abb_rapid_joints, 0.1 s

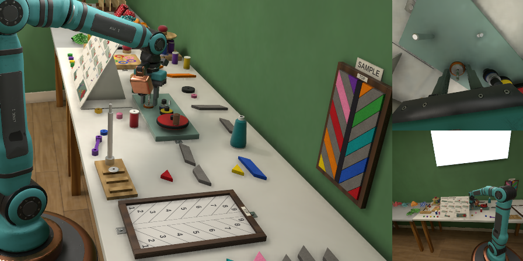R joints -7 -6 116 0 69 154, 576 66 42, 0 0 -100, 55 -84 0, 38. Base. Camera -342 -1340 690, 58 71 -41, 79 -60 8
MoveAbsJ [-7.4,-5.7,116.1,-0.1,69.3,154.0], vmax, fine, tool0;
g_MoveTo 37.9;
Set_base [0.0,0.0,0.0];

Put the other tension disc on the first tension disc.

MoveAbsJ [-6.9,-6.9,112.8,-0.1,73.8,153.3], vmax, fine, tool0;
Set_base [-0.1,0.0,0.0];
